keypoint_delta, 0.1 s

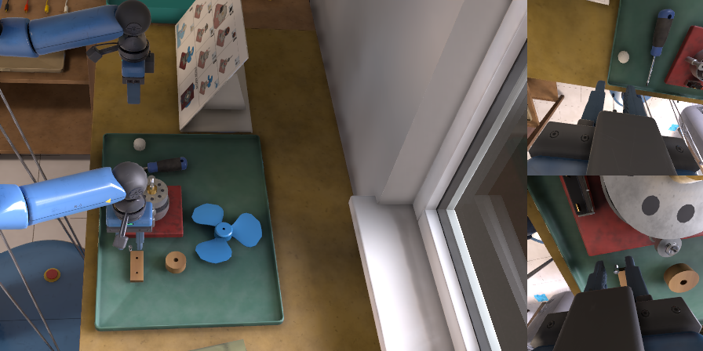R -123 1367 895, 0 100 0, 100 0 10, 31. L -150 1222 1220, 0 100 0, 10 0 -99, 31. Base. Camera 1399, 10 77 63, 99 -13 0

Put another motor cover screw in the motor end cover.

R500500500525500502475500498 L500500500 B500500500
